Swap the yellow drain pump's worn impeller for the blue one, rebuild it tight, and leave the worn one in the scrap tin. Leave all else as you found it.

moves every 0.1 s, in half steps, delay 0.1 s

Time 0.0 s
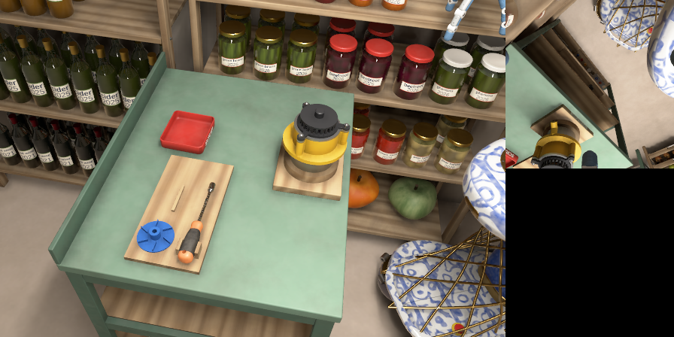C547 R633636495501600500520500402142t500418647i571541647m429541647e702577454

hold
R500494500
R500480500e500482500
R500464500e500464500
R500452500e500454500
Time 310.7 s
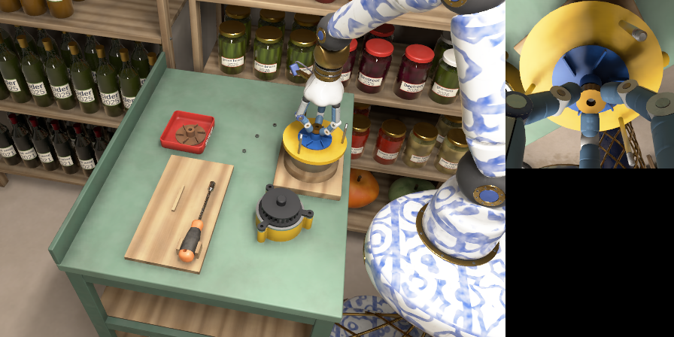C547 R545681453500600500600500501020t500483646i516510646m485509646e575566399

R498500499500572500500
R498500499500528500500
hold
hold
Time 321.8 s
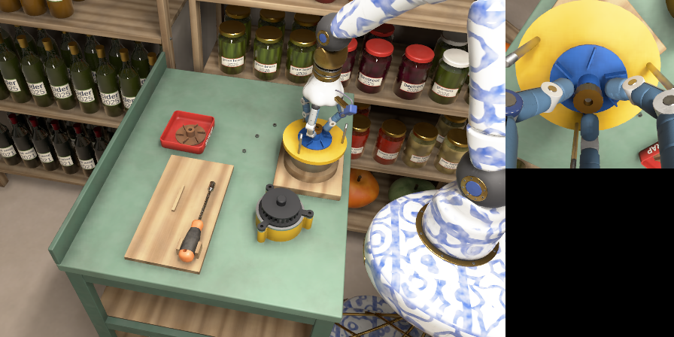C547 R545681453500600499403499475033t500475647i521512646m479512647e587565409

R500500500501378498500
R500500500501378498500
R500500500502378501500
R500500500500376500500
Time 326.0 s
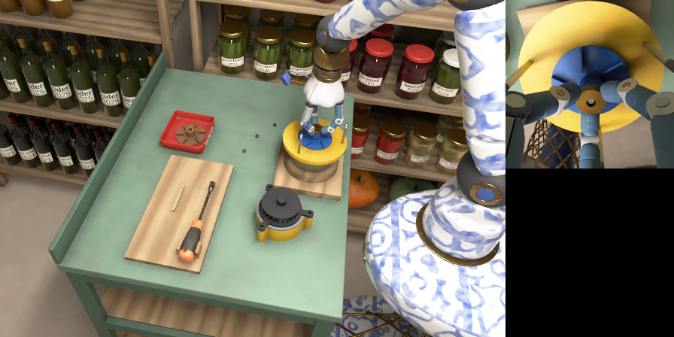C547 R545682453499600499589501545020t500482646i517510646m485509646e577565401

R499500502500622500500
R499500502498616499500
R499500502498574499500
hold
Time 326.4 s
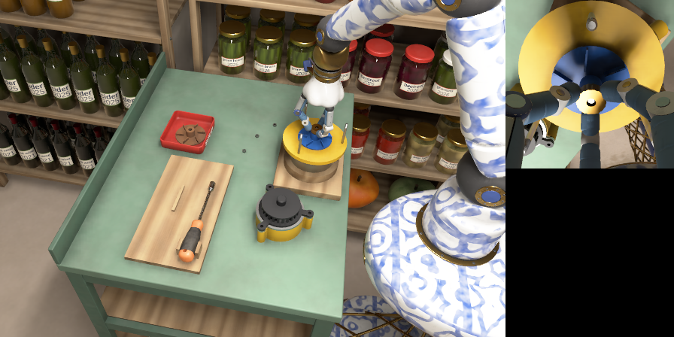C547 R545682453500600499593500464020t500482646i517509646m486509646e573566398

R500500500502504501500i482490490m517489489
hold
hold
Rt500510496i486492493m513492493
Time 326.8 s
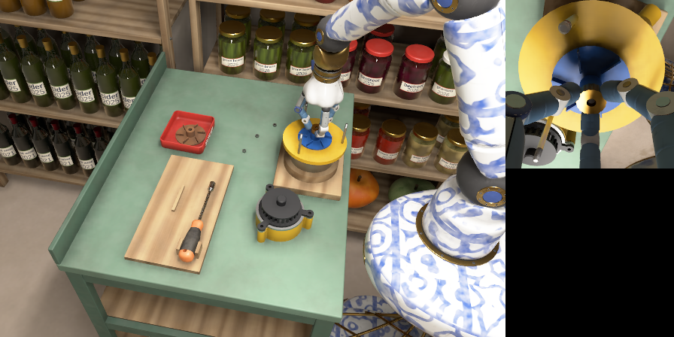C547 R545682453500600500591500459020t500482646i517510646m485509646e573566398

Rt500503499i495497498m505497498
Rt500499500i501500500m500501500
Rt500499500m499501500
Rt500498500i502501500m499501500
Rt500498500m498501500
Rt500496500i503502500m497502500
hold
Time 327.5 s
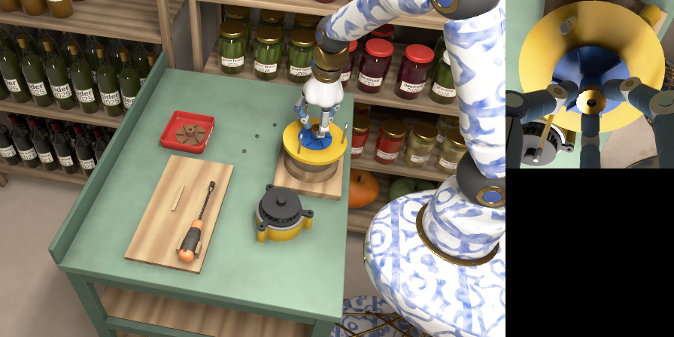C547 R545682453499600500591500459026t500479647i519511647m483511647e573566398

Ri501501500m497502500
hold
R500498500500492500500t500499500m498500500
R500498500500450500500
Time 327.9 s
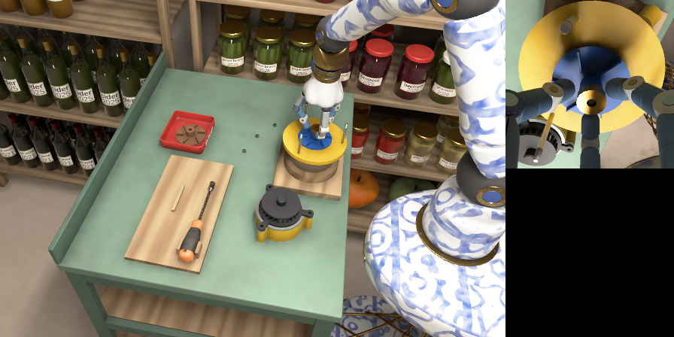C547 R545682453500600500591500460032t500476647i521512647m480512647e573566398

R500500500500406500500
R500500500500382500500
R500500500500378500500
R500500500502378501500
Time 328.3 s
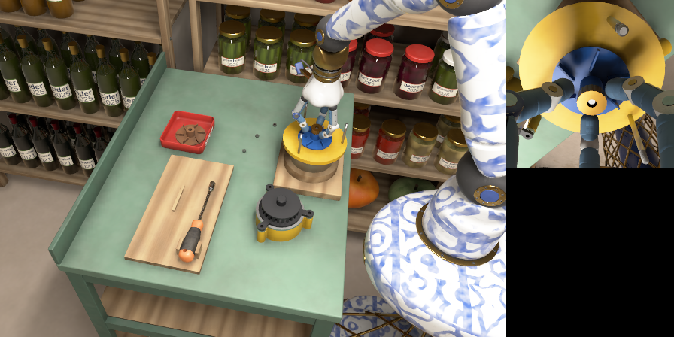C547 R545682453500600499597500526033t500476647i521512647m479512647e576566401

R500500500502378501500
R502498501501378498500
R500498500501378498500
R500500500500378500500
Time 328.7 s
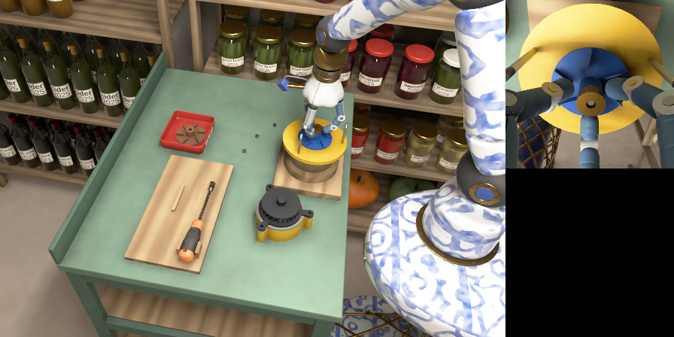C547 R545682454500600500540500592033t500476647i521512647m479512647e580565403

R500500500500378500500
R500500500500378500500
R500500500500378500500
R500500500500378500500
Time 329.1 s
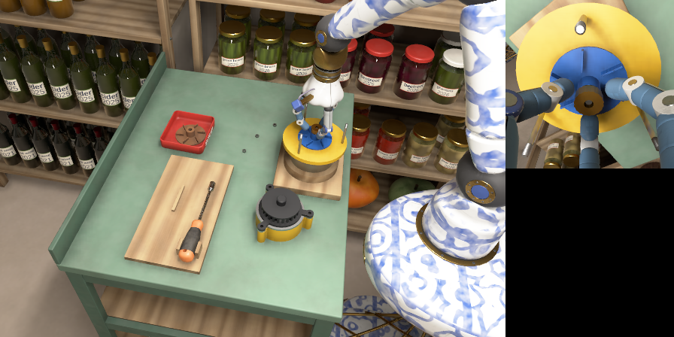C547 R545682453500600500453500589033t500476647i521512647m479512647e582565406

R499498502502378501500
R500498500502378501500
R500500500500378500500
R500500500501378498500
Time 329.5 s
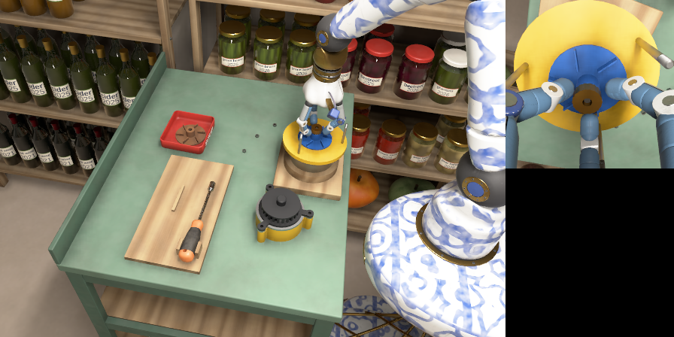C547 R545682453499600500402499519033t500476647i521512647m479512647e585565408

R500500500501378498500
R500500500500376500500e520502516
R500500500500376500500
R502500501502378501500
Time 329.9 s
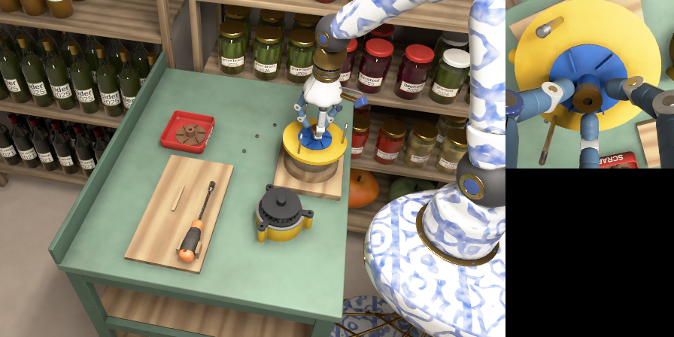C547 R545682454500600499424499435033t500476647i521512647m479512647e589565411

R501500498502378501500
R500500500501378498500
R500500500501386498500
R500500500500428500500
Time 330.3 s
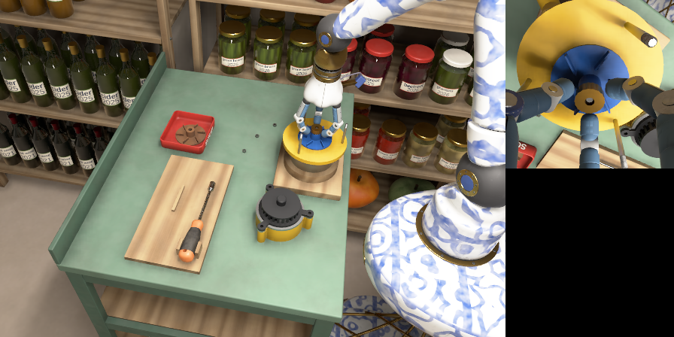C547 R545682454500600500503500400033t500476647i521512647m479512647e592566414

hold
R500498500500496500500
hold
Rt500503500i497498500m503499500
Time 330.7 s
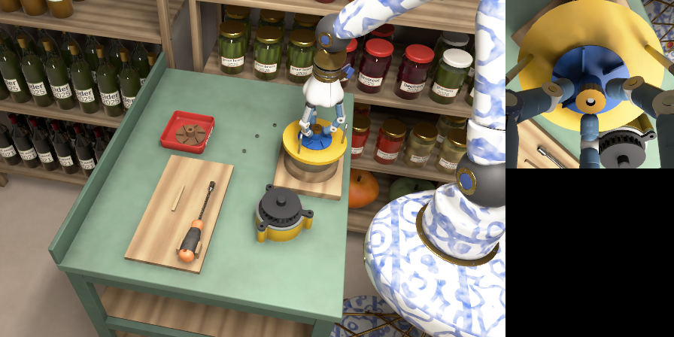C547 R545682454500600500524500403033t500476647i521512647m479512647e592566414

R500500500t500505500i495497500m505497500
Rt500505500
Rt500505500i498499500m505497500
Rt500505500i500500499m505497500
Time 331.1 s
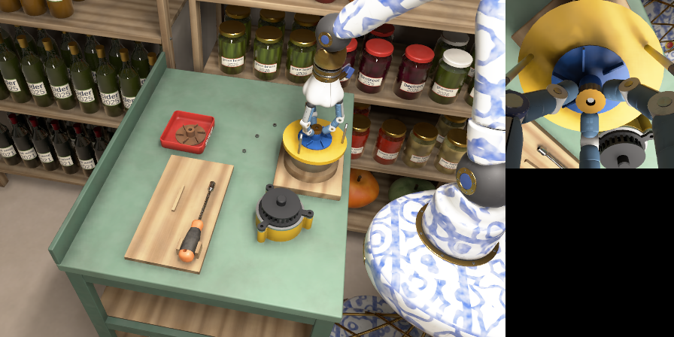C547 R545682454500600500524500403024t500480647i518511647m483509647e592566414

Rt500500499m503499499
Rt500507496i489493495m509495495
Rt500512494i482489491m515491491
R500500500500508500500t500514494i481489491m516490491
R500500500500544500500m516491491
R500498500500582500500
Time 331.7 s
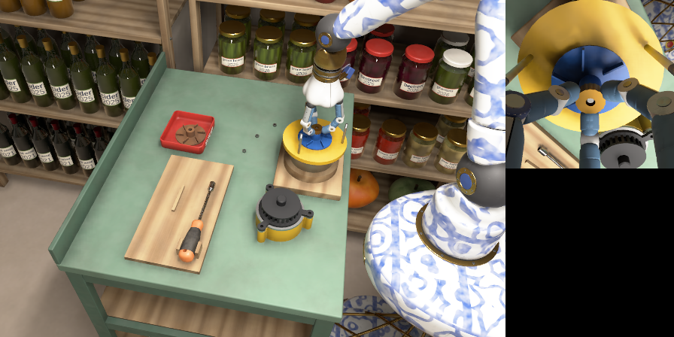C547 R545682454500600500519500402021t500482646i517509646m485509647e592566414

R500498500500602500500t500513494i482490490m517490490
R498500499499608502500t500515492i479489488m519489488
R500500500499608502500t500517492i477488487m521487487
R500500500500608500500t500518491i476488486m521487486
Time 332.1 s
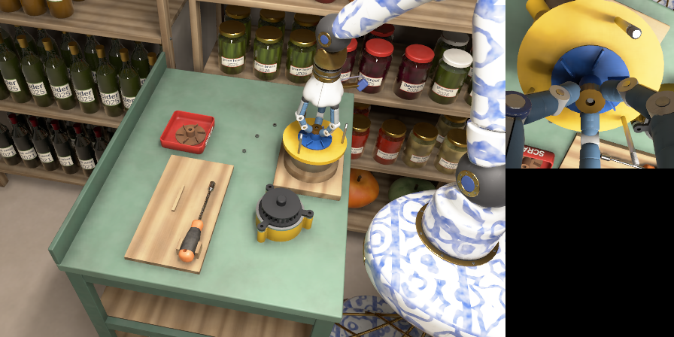C547 R545682454499600500447499415020t500482646i517509646m486509646e589565411

R498500499498608499500
R498500499498608499500
R498500499499606502500
R498498499500606500500
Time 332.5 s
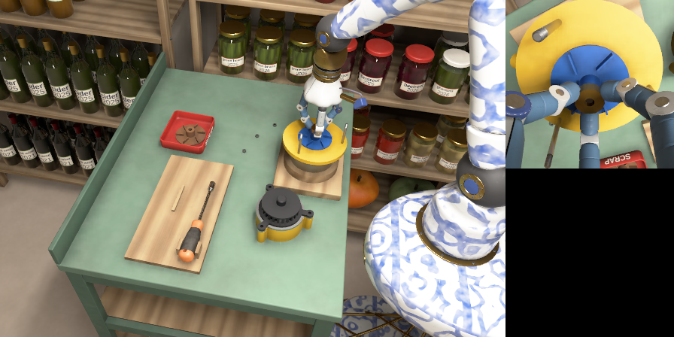C547 R545682454500600499403500478020t500482646i517509646m485508646e586565409

R498498499500608500500
R498500499500608500500
R498500499499608502500
R498500499499600502500
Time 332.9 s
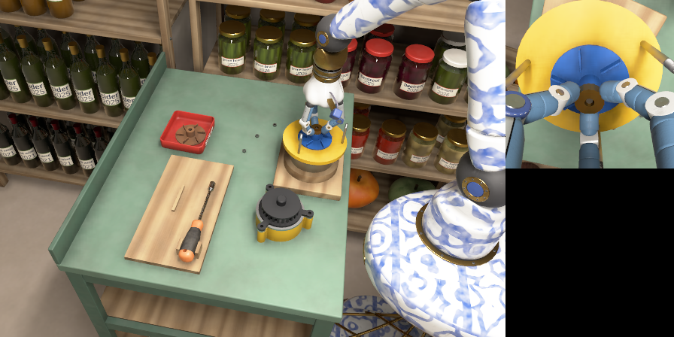C547 R545682454500600500415500553020t500482646i516509646m485508646e583565406

R498500499500564500500
R497498500500524500500
Ri478488487m523487485
hold
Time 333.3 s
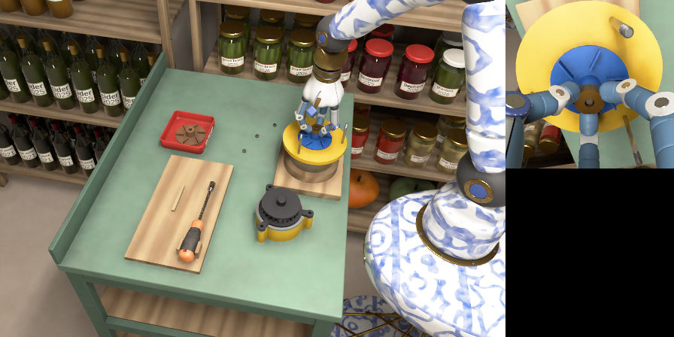C547 R545682454500600499441500581020t500482646i516509646m485508646e582565406

R498500499500502500500
R498500499500514500500
R497498500500528500500
R496498499500534500500
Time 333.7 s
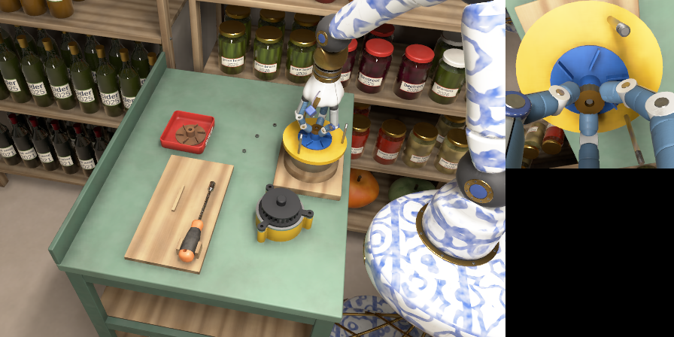C547 R545682454500600500448500585020t500482646i516509646m485508646e582565405

R498500499500536500500
R498500499500538500500
R497498500500538500500
R497498500499536502500
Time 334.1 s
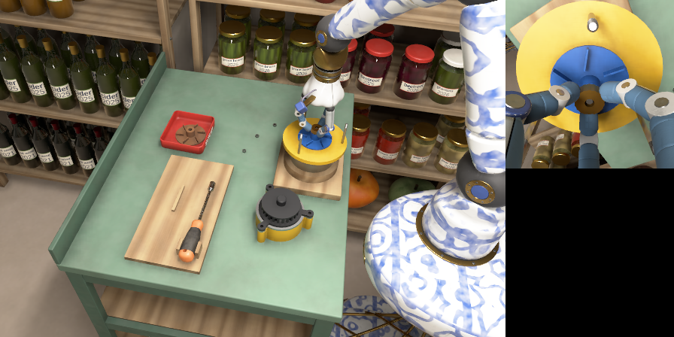C547 R545682454500600499473501596020t500482646i516509646m485508646e581565405

R498500499500536503500
R498500499502538501500
R496498499500538500500
R496500499500536500500
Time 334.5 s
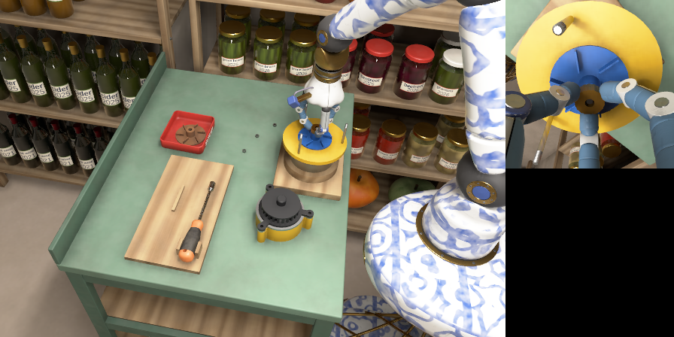C547 R545682454500600500500500600020t500482646i516509646m485508646e580565404

R497500500500536500500
R497498500500536500500
R497500500500536500500
R497500500500538500500
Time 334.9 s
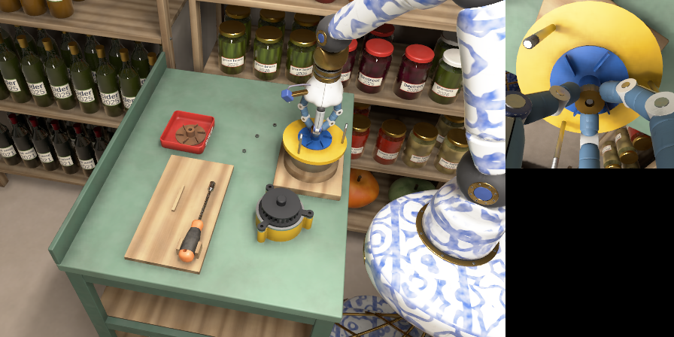C547 R545682454500600500527500596020t500482646i516509646m485509646e579565403

R497498500500538500500
R497498500499538502500
R497500500499536502500
R497500500500526500500e502498501
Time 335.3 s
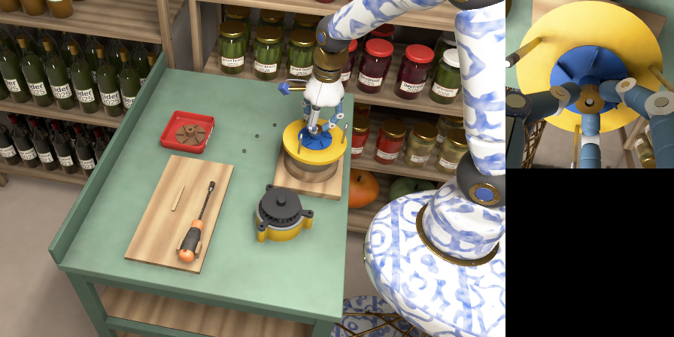C547 R545682454500600499552501585020t500483646i517508646m486510646e578565402

R496498499500516500500i477491487m521483485
R497498500500514500500
R497500500500512500500m520481485
R498500499500496500500
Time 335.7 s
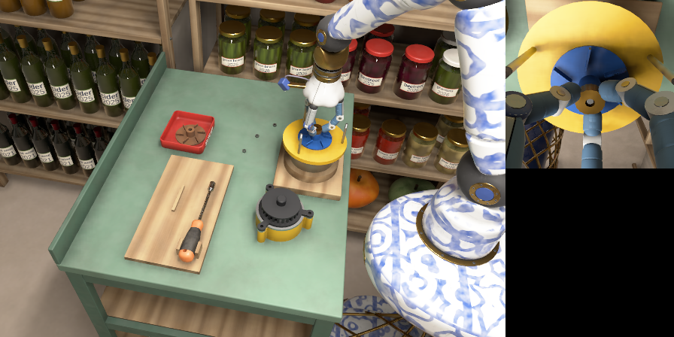C547 R545682453500600499563501577020t500483646i517508646m486511646e578565402

hold
hold
Ri477491487m520481485
hold
R498500499500504500500
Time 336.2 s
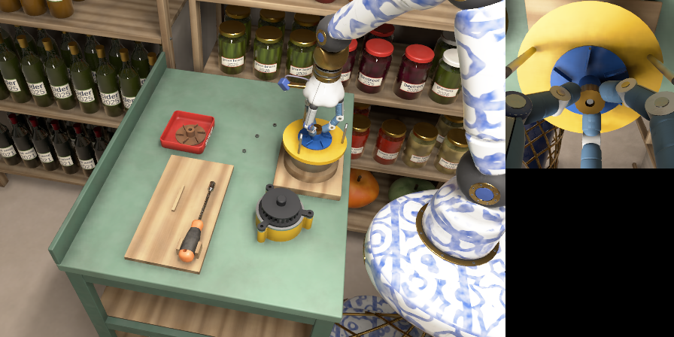C547 R545682453500600499561501579019t500483646i516509646m486510646e578565403

R497498500500516500500i477491487m519480484
R496498499500522500500
R496498499503514500500
hold
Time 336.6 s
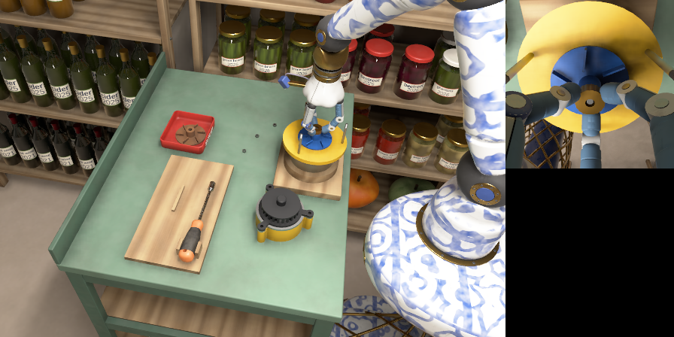C547 R545682454500600500570500571019t500483646i515510646m486510646e578565402

R497498500500500500500
hold
hold
R500500500500500500500i479489488m519479484
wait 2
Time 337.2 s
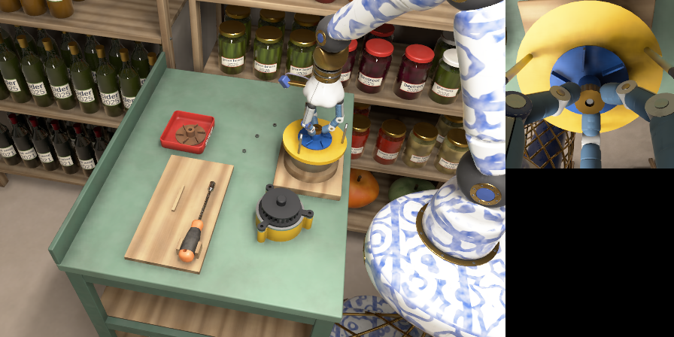C547 R545682454500600500570500571019t500482646i515510646m486510646e578565402

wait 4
R500500500
Rt500514493i484492491m517484488
Rt500506497i493497497m506493496
Rt500499500i500501500m499500500
Rt500499500i501501500m499501500
Rt500499500i501501500m498501500
Rt500498500i502501500m498500500
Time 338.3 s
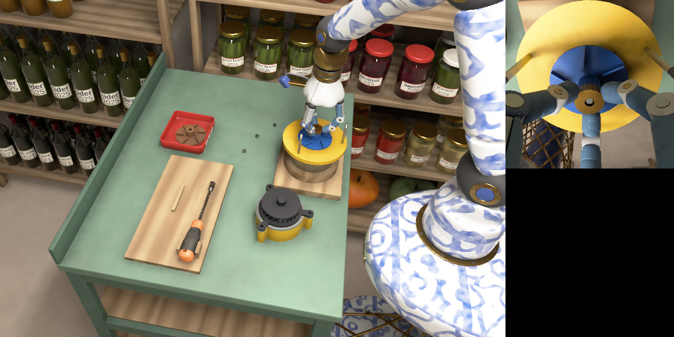C547 R545682454500600500570500571023t500480646i516511647m484511647e578565402

Rt500495500i504502500m495502500
Rt500491500i508504500m492503500
Rt500493500i507503500
Rm495502500
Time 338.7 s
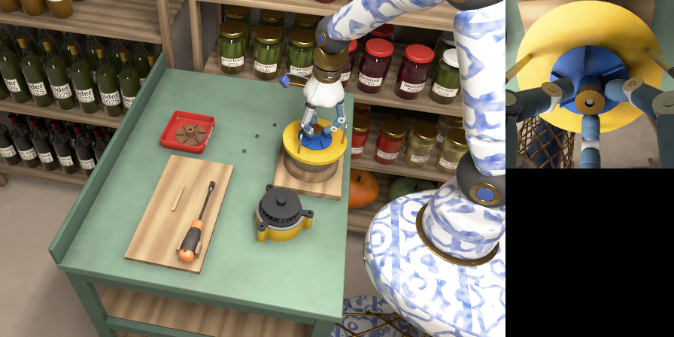C547 R545682454500600500570500571038t500472647i523514647m477514647e578565402

hold
hold
R500498500
R498486499
R497470500
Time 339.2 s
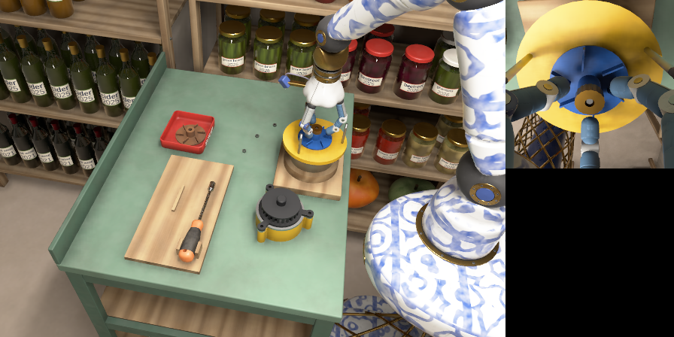C547 R545682454500600500570500571041t500471646i525515647m475515647e578565402

R498460499
R498458499
R500470500
hold
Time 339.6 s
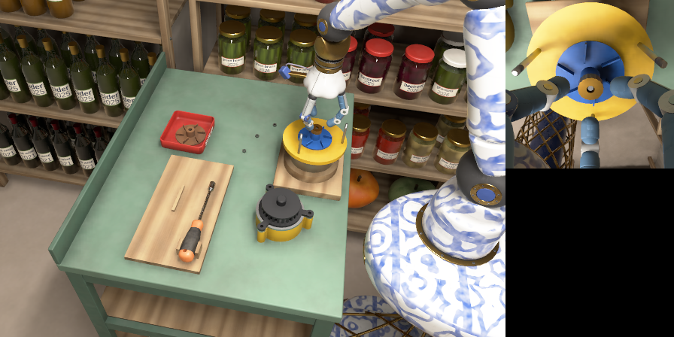C547 R545674453500600500570500571042t500471646i525515647m475515647e582563399

hold
hold
R500484500
R500472500
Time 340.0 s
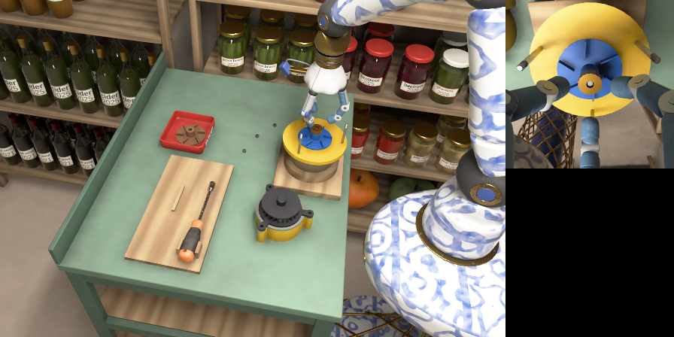C547 R545673453500600500570500571042t500471646i525515647m475515647e583563398

R501478498
hold
hold
hold
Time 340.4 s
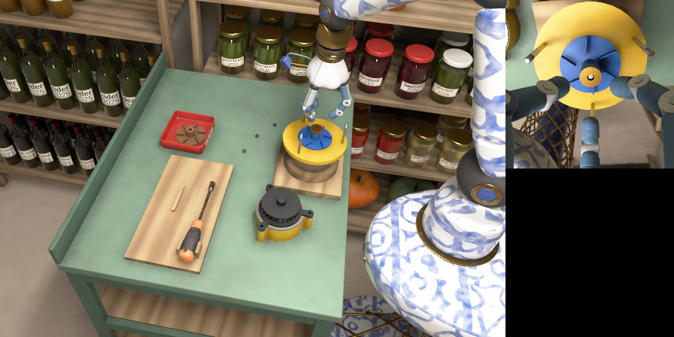C547 R545669453500600500570500571042t500471646i525515647m475515647e584562397

Rt500497501i503501501m497501501
Rt500484504i514507504m486507504
Rt500469504i530517504m470517504
Rt500456501i539523500m461523500
Rt500461496i534520496m466520496
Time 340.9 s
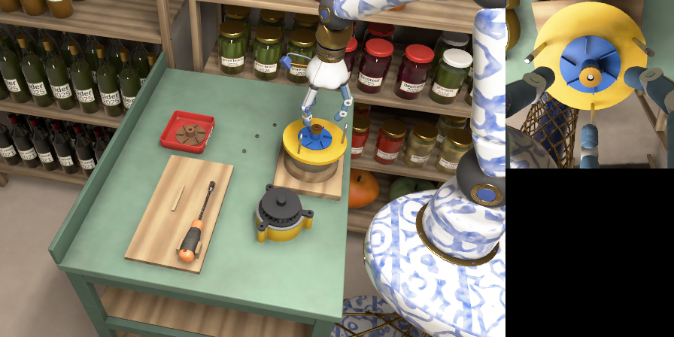C547 R545669453500600500570500571100t500442651i550529652m450529652e584562397

hold
Rt500490497
hold
hold
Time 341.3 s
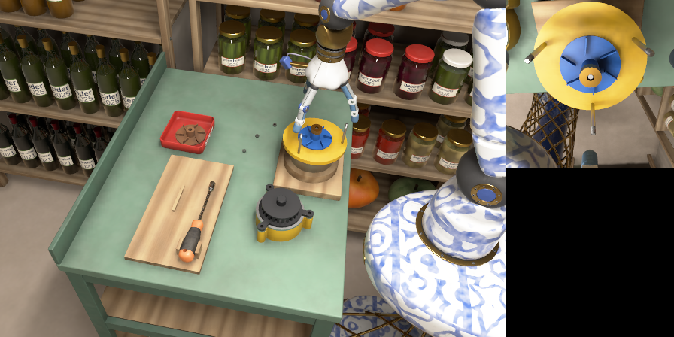C547 R545669453500600500570500571142t500418647i571541647m430541647e584562397

hold
R495500493500486500500t500506500i496497500m504498500
R491500485500468500500t500505500
R487500474500446500500t500505500i496498500m504498500
